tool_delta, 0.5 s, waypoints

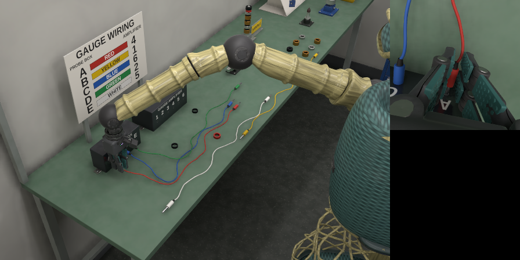R -286 1173 1159, 1 100 0, -56 0 -83, 12. Base. Camera 1226, 0 65 76, 100 0 0

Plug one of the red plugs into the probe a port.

R485500499500499500488 B500500500
